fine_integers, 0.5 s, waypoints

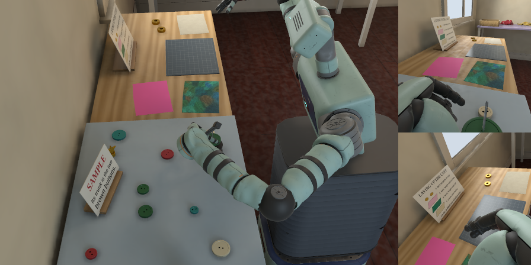R 403 -344 326, 74 41 -54, 24 -90 -36, 81, tips 13 -10 103, 18 89 104, 3 90 105. L 492 67 89, -59 -41 -70, -58 82 0, 47, tips 13 2 105, 12 -80 105, 5 -36 62. Base. Camera 579 1051 994, -4 -74 -67, -100 7 -1
40266,-34432,32633,-24278,-839,-11809,8060,1259,-1033,10330,1784,8897,10428,338,8962,10528,49197,6669,8902,7124,-22502,3014,4745,1301,184,10463,1238,-8004,10538,533,-3637,6189,0,0,0

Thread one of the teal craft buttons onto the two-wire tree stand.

40207,-34397,32663,-24278,-846,-11824,8060,1258,-1031,10331,1784,8896,10429,337,8961,10529,53410,9725,17474,13437,-19843,5819,4750,1300,145,10465,1244,-8003,10535,535,-3638,6200,-2,-7,-4
